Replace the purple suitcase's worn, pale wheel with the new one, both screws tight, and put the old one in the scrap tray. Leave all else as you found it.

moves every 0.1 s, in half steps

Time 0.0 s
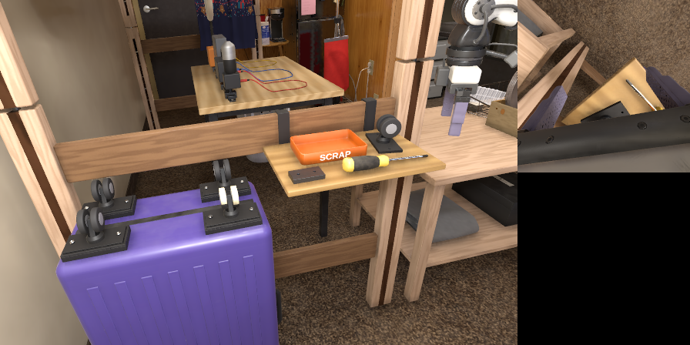C530 R599574425499600501467500405110e687523404

hold
B502503500
B509509500
B517519500
B526528500
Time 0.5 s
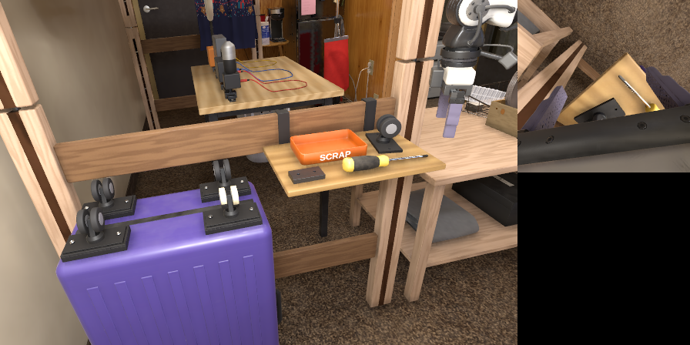C530 R593574422499600500467500405110e683523402

B531534500
B534537500
B534538500
B532535500
B527530500
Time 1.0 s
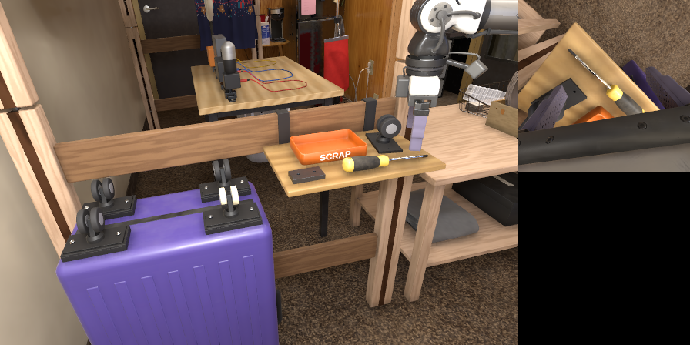C530 R573574411500600501468500405110e661523390

B520521500
B511512500
hold
hold
hold
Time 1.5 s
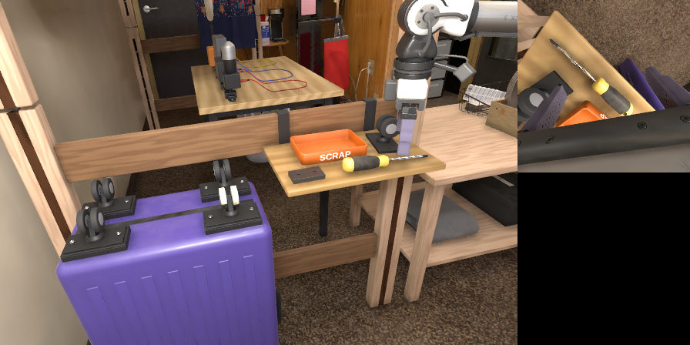C530 R566574407499600501467500405110e654523386

hold
hold
hold
R490498501500532500460
R480496503500566500460
R472498504500596500460
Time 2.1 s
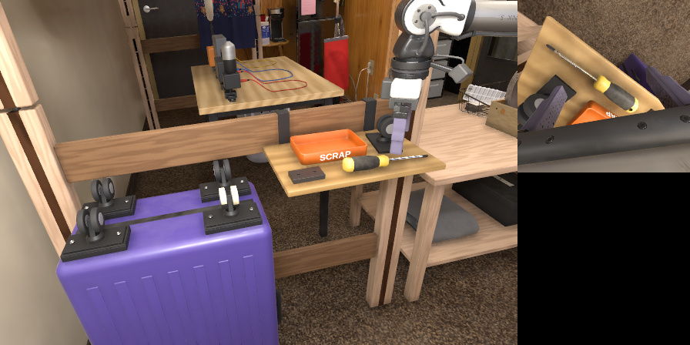C530 R565574407499600501455500411110e653523387

R466500506500612500500
R464502506500622500460e466498518
R462504507500624500463e462502518
R464504506500626500500e465502516
R464504506502626499500
